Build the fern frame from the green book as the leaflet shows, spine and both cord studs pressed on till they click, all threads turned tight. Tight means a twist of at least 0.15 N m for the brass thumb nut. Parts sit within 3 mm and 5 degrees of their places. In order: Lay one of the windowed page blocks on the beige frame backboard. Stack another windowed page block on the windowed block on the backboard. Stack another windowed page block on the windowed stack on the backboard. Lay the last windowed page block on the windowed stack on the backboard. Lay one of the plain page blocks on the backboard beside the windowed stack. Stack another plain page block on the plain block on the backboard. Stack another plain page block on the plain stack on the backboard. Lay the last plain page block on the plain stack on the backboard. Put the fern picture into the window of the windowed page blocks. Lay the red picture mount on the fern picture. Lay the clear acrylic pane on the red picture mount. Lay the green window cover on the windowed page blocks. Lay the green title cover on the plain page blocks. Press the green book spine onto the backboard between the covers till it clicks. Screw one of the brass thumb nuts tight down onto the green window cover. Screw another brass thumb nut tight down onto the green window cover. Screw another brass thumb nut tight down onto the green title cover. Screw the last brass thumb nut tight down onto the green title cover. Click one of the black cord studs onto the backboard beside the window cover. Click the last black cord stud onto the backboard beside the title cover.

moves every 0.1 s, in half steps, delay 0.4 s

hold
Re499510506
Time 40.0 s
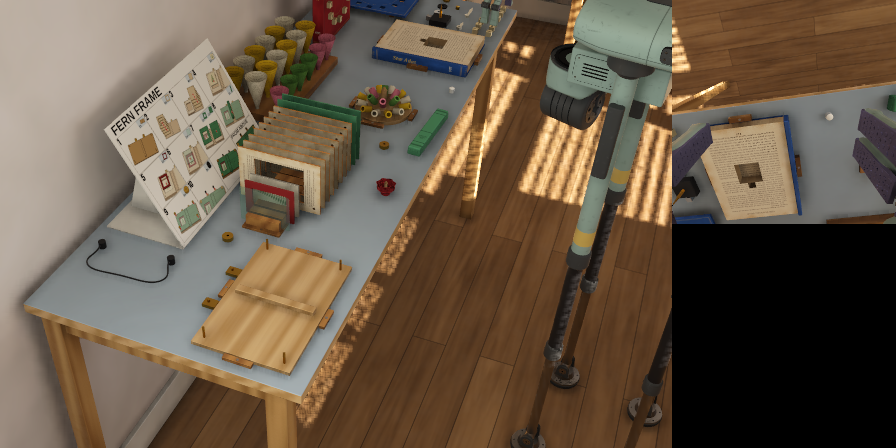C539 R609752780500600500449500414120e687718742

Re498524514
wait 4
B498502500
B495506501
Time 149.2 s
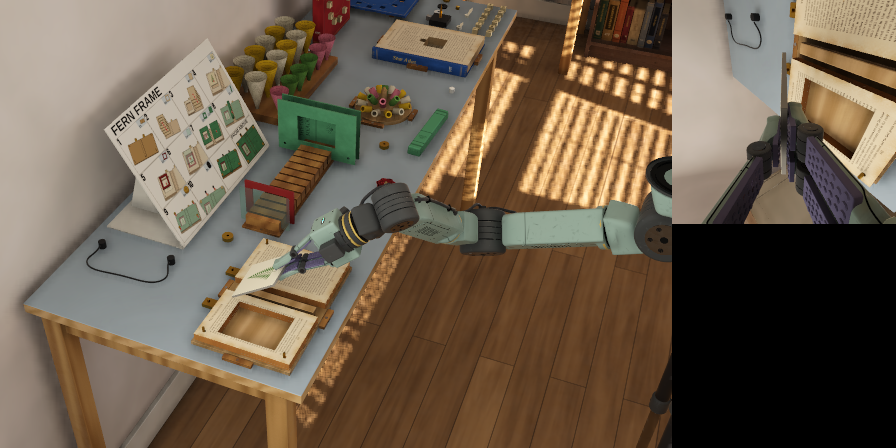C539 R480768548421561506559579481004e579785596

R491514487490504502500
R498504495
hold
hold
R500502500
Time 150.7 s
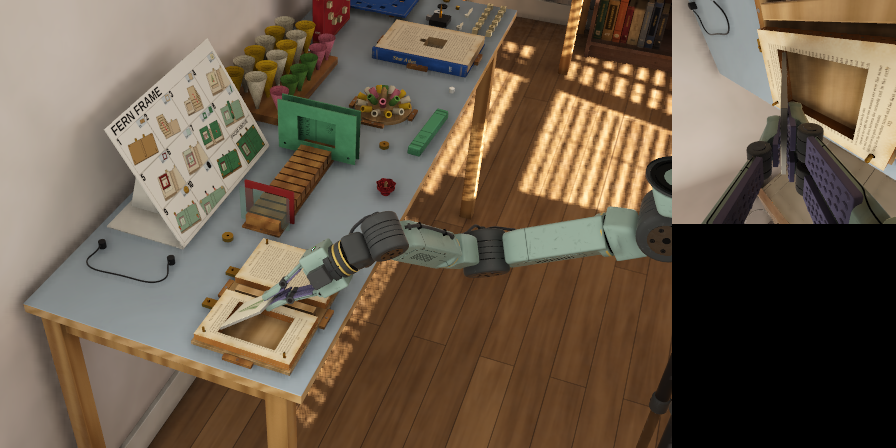C539 R476778540420560499556574463004e580793589

R495510502508492497500
R496510500511492496500
R496510500511492496500
R496506500505494498500
R496504503
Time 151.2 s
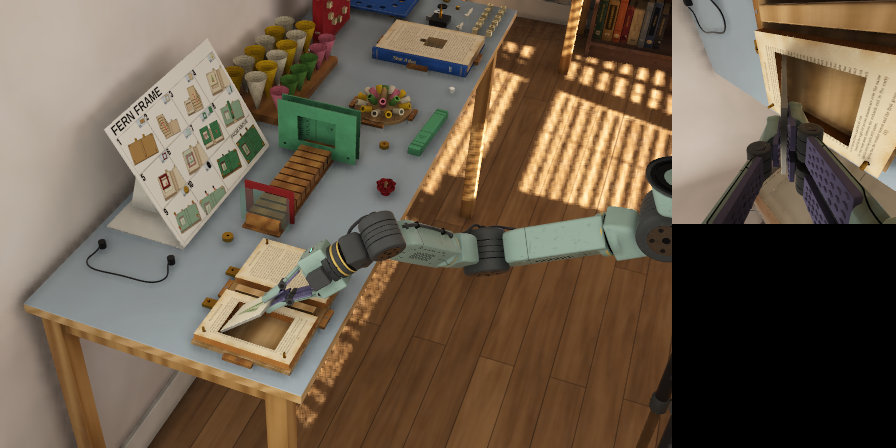C539 R475780540421562499559574467004e581792590

hold
hold
hold
R500498500500500500516
hold
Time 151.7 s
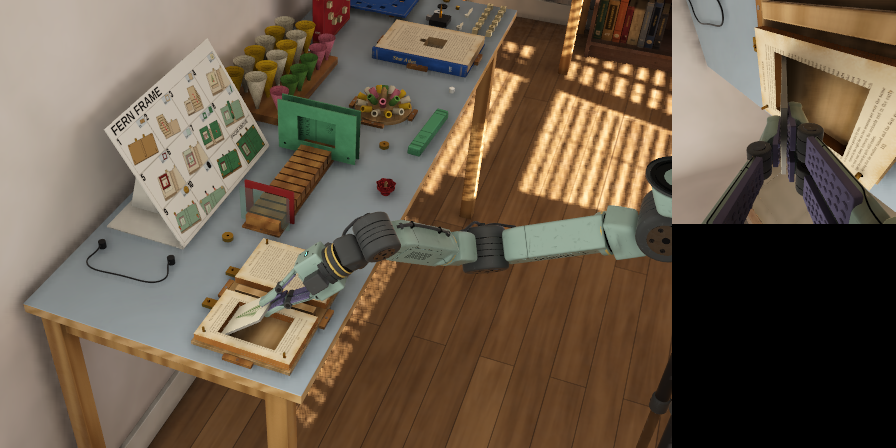C539 R474782540423564498562574475004e580791590

hold
hold
hold
hold
R503502499
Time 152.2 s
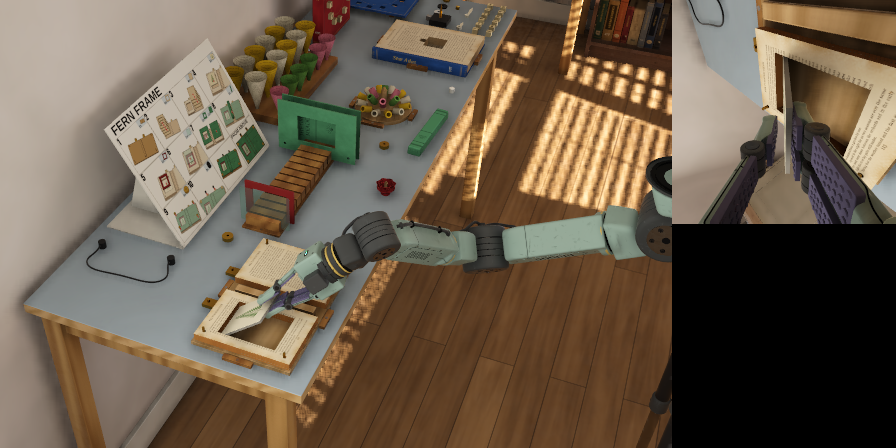C539 R474782540423564498562574475016e580791590

R512504494
R520504492
R525504490
R523508493
R516516494
R509524495
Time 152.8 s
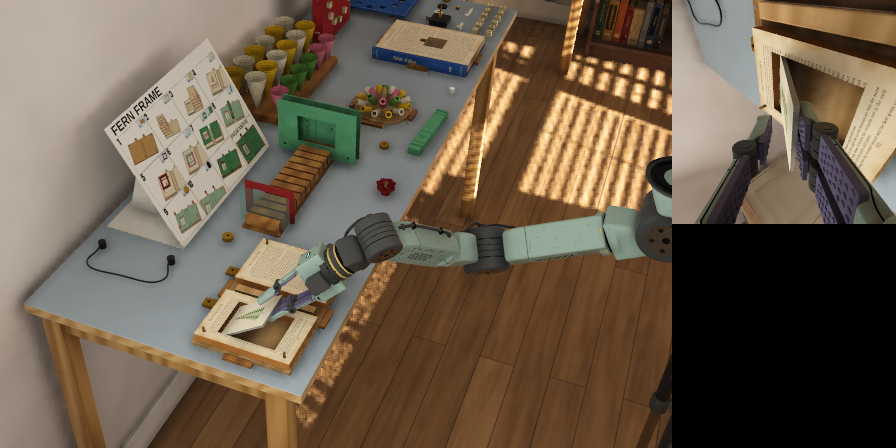C539 R476782539423564498562574475022e581793590

R504526495
R503522499
R500512500
hold
R504498497e499494506
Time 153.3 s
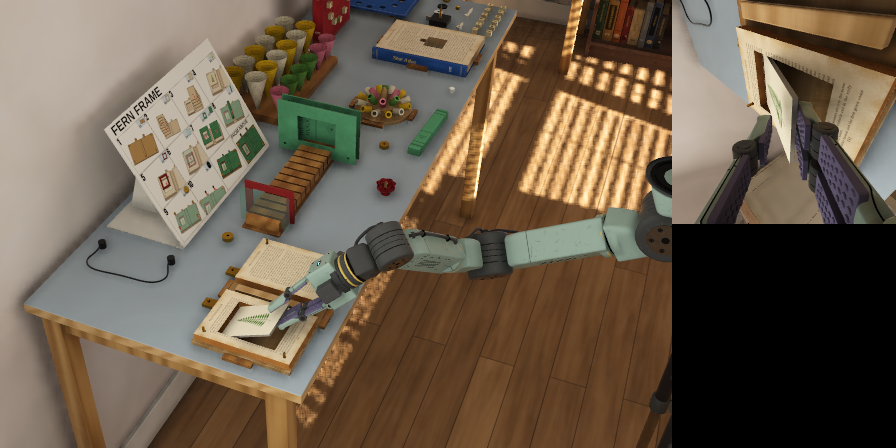C539 R480786538423564498562574475022e583796591

R509498495
R513498495
R516502494
R516500494
R520494494500500500490
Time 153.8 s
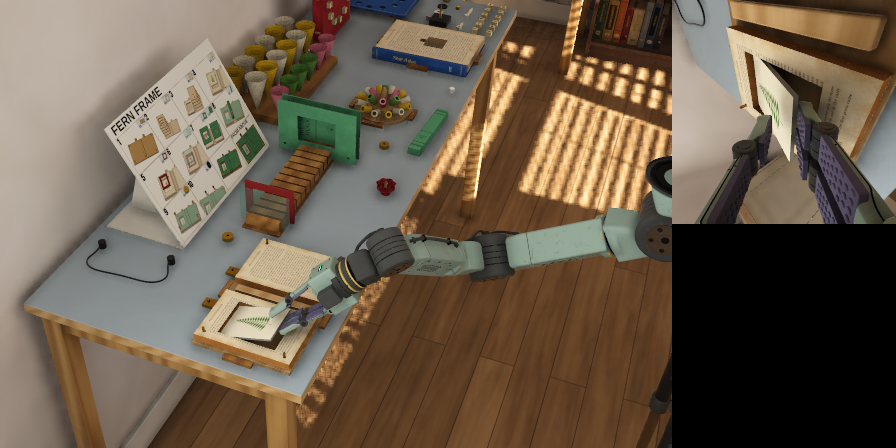C539 R481788538423564498562574475022e584797591

R529482494
R538466494
R549448495
R551442496
R541454498
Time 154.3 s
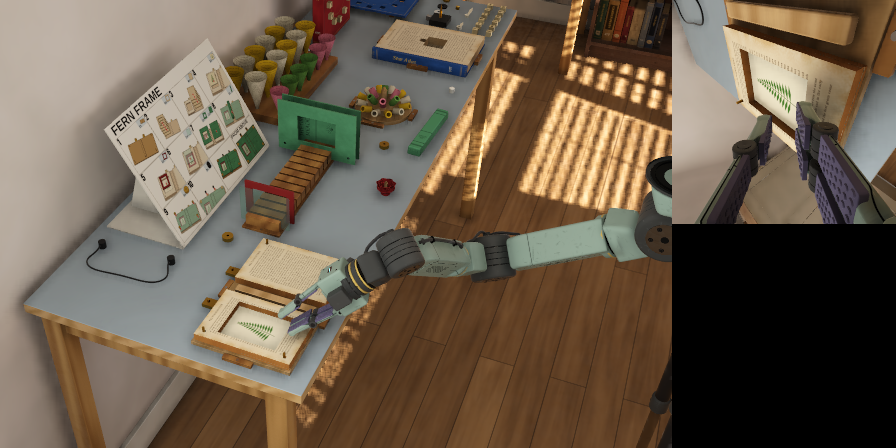C539 R486786536423563498562574475017e585798592

R528470498501500498500
R512486499
hold
hold
hold
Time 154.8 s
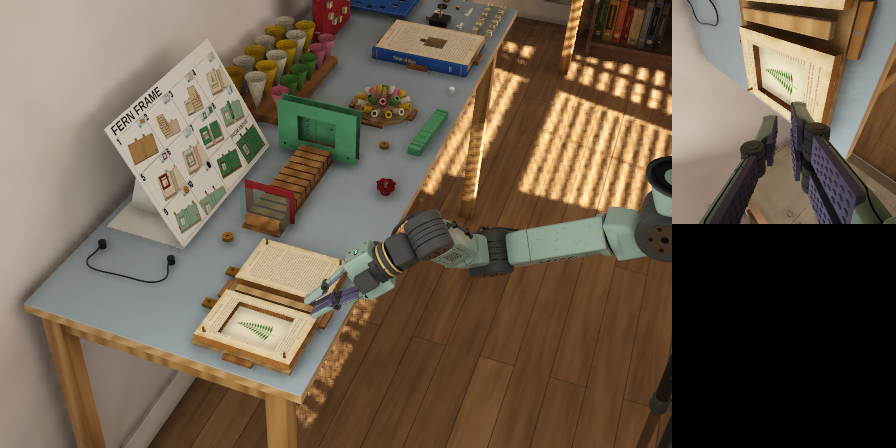C539 R497775535423564498562574475012e583795592

R506500514509496500500
R513502528520494501500
R519502547531490500500
R525504559540486499500
R530504572547482498500
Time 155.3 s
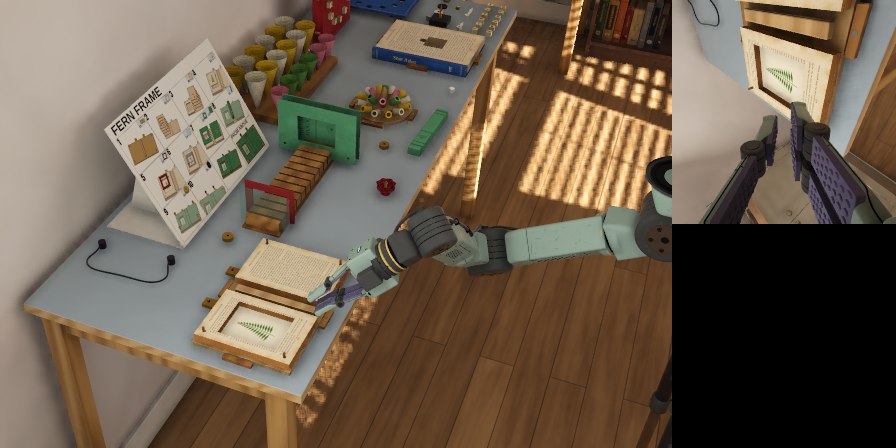C539 R497774535423564498562574475012e583795592

R531504577549482499500
R528504580550482498500
R521506581552482498500
R510508585552482498500
R504508589552482498500e546476575
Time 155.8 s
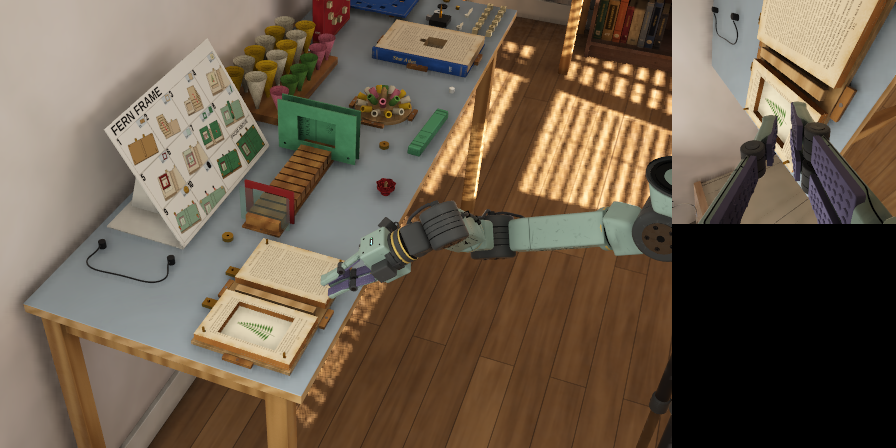C539 R504775552422562512563577513012e588793606

R494510590549482499500e549472573
R486510593550482498500
R477512598550482498500
R471512601551482500500
R468514602551482500500
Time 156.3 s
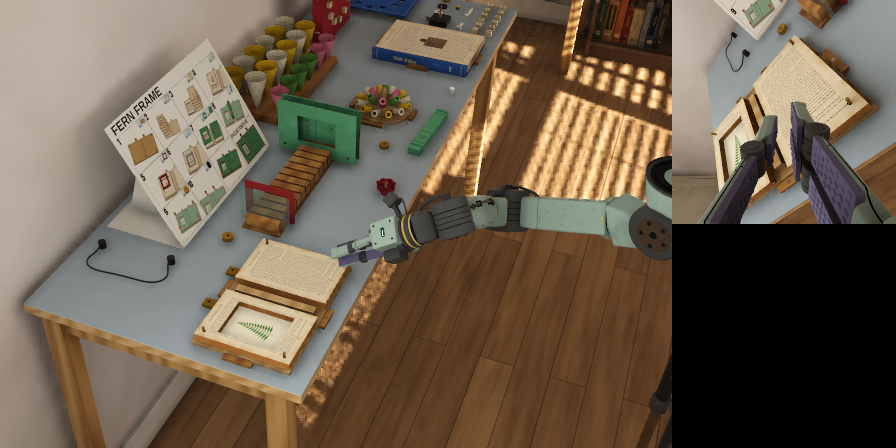C539 R507777574420554526558560556012e599788625

R467514600549482499500
R469512596547482498500
R472512586543484499500
R471512570535486501500
R470512552524490501500
